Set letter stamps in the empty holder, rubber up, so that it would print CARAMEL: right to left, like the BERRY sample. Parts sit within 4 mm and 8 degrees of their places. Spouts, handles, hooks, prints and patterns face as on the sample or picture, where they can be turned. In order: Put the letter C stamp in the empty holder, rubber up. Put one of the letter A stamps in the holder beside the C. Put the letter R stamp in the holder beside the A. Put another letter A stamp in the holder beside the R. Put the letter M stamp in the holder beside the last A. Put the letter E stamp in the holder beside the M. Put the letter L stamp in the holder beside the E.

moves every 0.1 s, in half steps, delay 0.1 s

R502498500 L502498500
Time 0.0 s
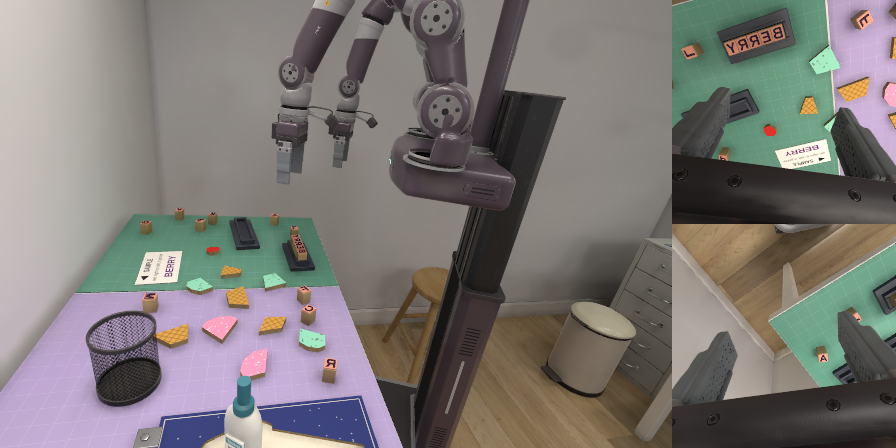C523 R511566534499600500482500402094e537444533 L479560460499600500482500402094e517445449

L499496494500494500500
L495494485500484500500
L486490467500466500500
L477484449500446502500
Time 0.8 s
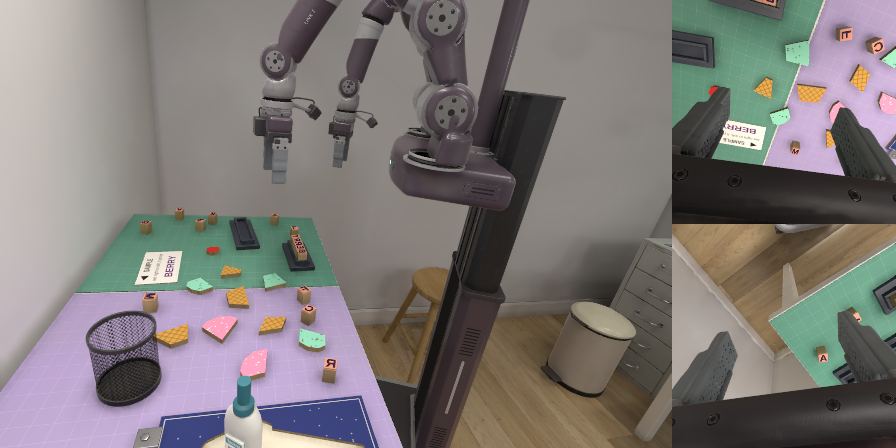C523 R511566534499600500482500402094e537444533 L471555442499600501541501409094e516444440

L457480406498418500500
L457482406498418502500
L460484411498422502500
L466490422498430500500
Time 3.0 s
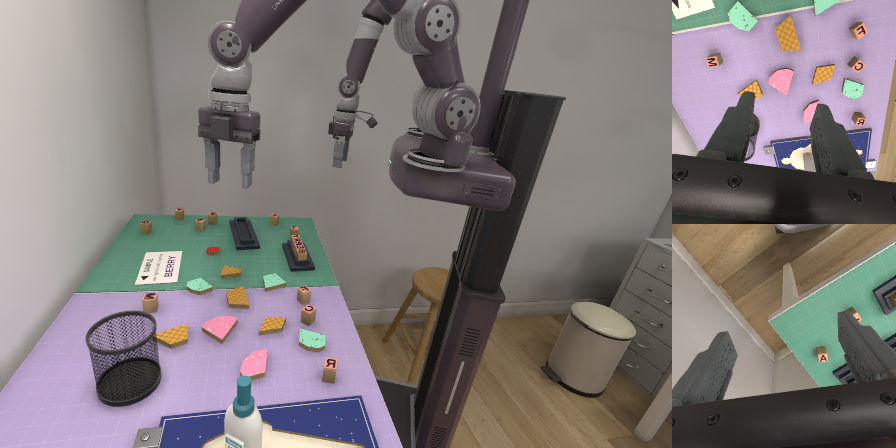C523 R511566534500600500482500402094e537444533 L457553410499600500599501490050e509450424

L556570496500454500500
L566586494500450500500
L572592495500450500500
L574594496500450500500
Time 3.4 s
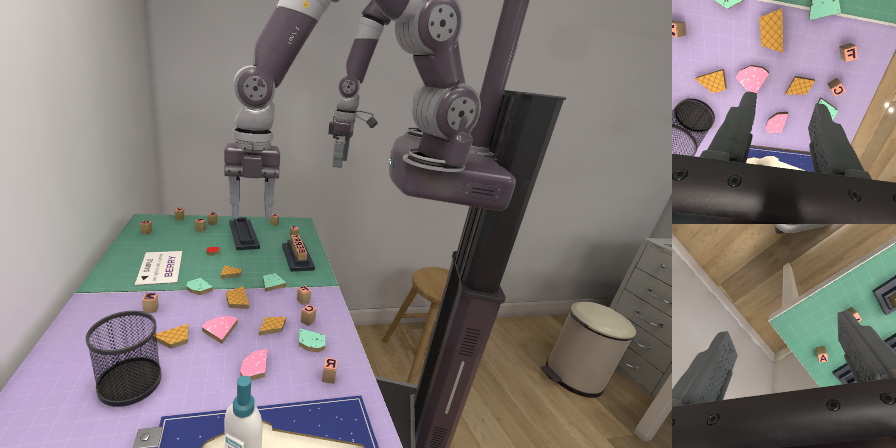C523 R511566534500600500482500402094e537444533 L469569409500600500597500524050e507453422

L574592494498450502500
L572592493498448502500
L572592495500448500500
L568588496502450500500
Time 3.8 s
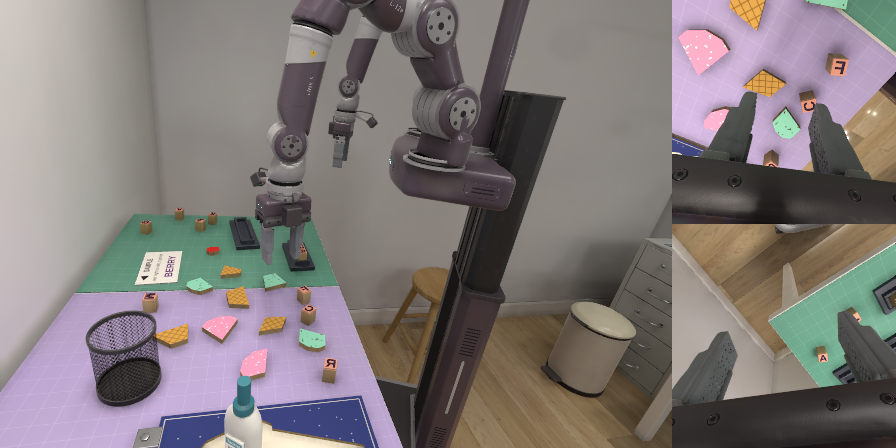C523 R511566534500600500482500402094e537444533 L485590408500600500581500559050e502464416

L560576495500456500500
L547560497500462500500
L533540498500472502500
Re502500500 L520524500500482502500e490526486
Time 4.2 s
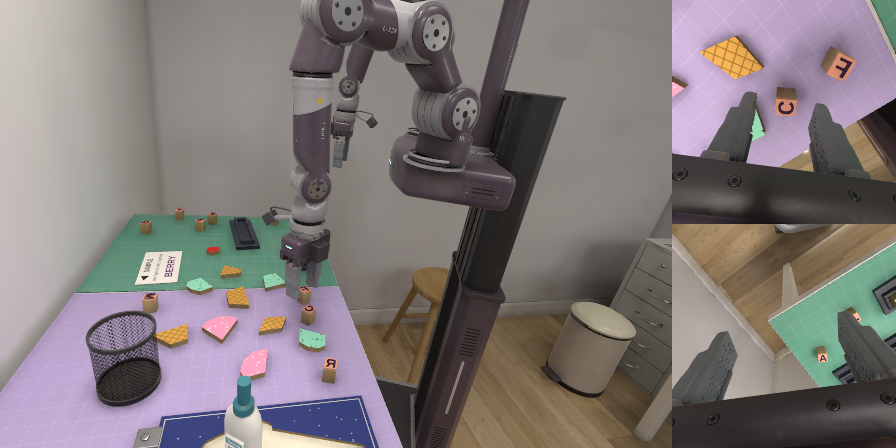C523 R511566534500600500482500402094e537444533 L496606406500600501559499581050e499478408

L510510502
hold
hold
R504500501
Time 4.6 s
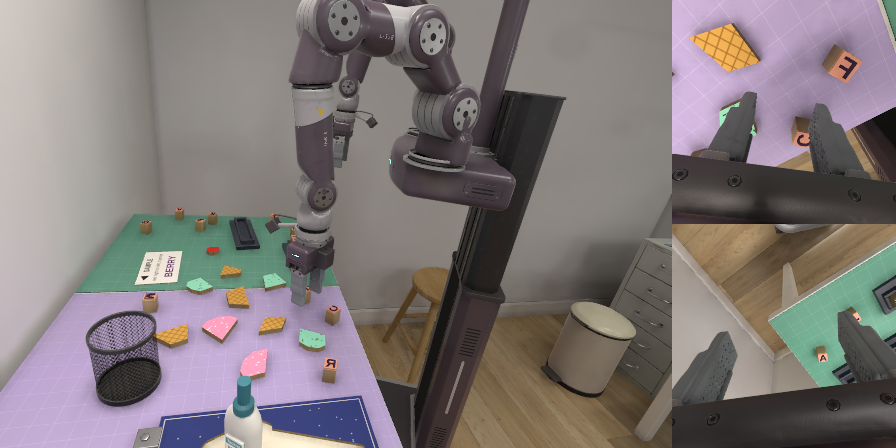C523 R511566534500600500482500402094e537444533 L497608406500600500554500584050e498481406

L504498501
L510498502
L520498502
L536500503498502500500
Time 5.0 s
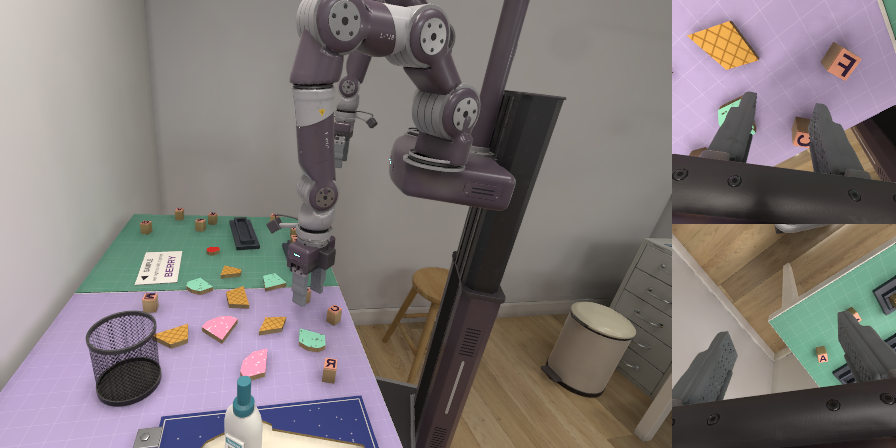C523 R511566534500600500482500402094e537444533 L499608406500600500555500584050e498481406

L548502505500504500500
L551506508500504500500
L551512508500504500500
L538520505
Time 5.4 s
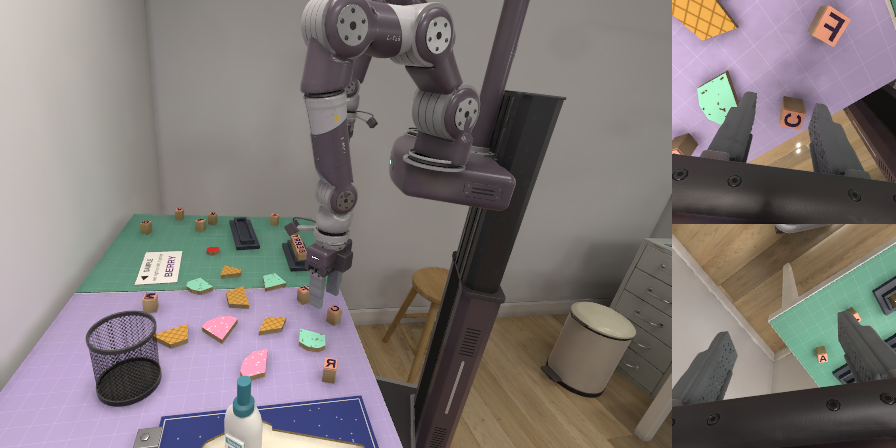C523 R511566534500600500482500402094e537444533 L508609407500600500556500583050e500483403

L524526502500502500500
L510526500
L506524501
L504522503
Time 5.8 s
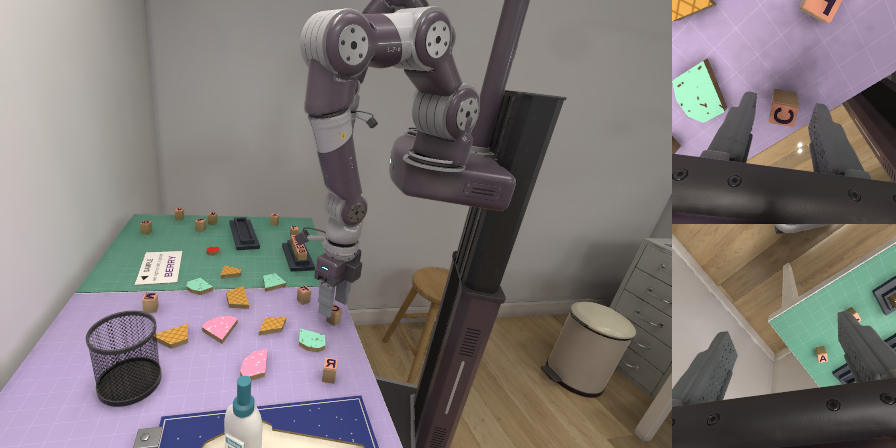C523 R511566534500600500482500402094e537444533 L512615407500600500558500582050e501489400

L502518502
hold
hold
L502498500
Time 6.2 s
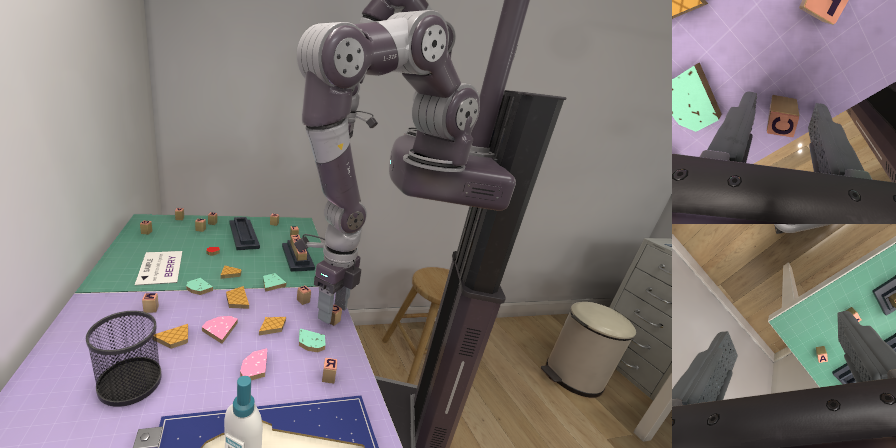C523 R511566534500600500482500402094e537444533 L512618408500600500558500582050e500493400

L502498500500500500460
L502498500500500500460
L502498500500500500460
L502498500500500500476
hold
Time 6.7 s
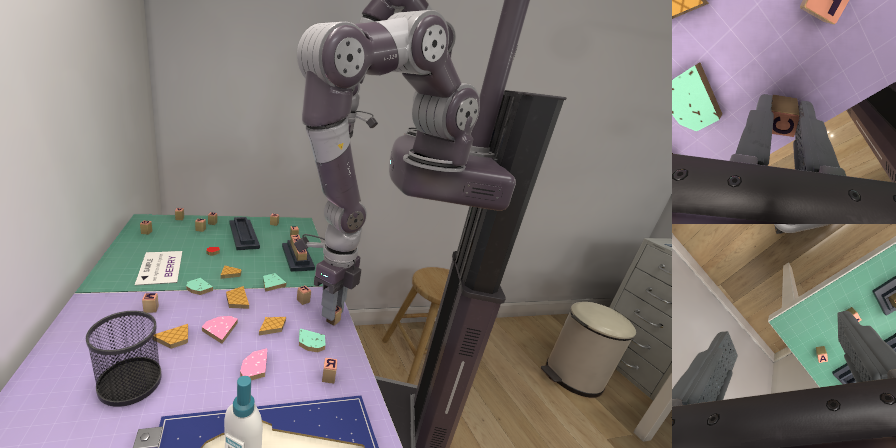C523 R511566534500600500482500402094e537444533 L512618407500600500558500582023e500493400

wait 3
L502490502
L502478502
L502460500
L504444501
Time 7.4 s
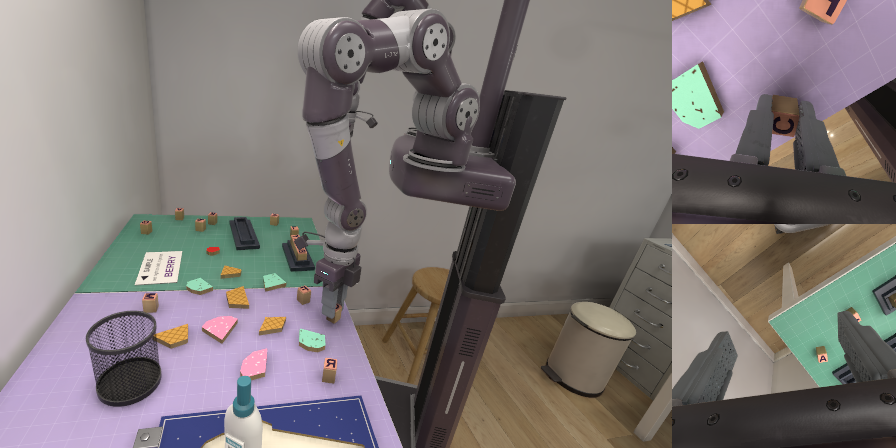C523 R511566534500600500482500402094e537444533 L512616408500600500558500582023e500491400

L504436501
L504440503
L502454502
L502472502
